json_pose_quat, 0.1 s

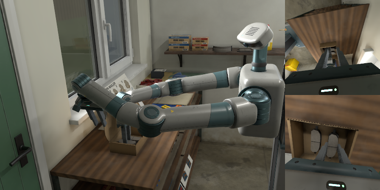R 716 75 37, 0 0 -100, 3 100 0, 40. L 763 272 245, -1 -43 -91, 100 -2 0, 35. Base. Camera 167 1353 821, 31 -89 -34, -95 -31 -6
{"right": {"position": [0.716, 0.075, 0.037], "rotation": [0.001, 0.013, 1.000, 0.000], "gripper": 0.040}, "left": {"position": [0.763, 0.272, 0.245], "rotation": [0.152, 0.698, 0.682, -0.157], "gripper": 0.035}, "base": [0.000, 0.000, 0.000]}

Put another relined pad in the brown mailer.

{"right": {"position": [0.716, 0.075, 0.036], "gripper": 0.030}, "left": {"position": [0.764, 0.272, 0.245]}}
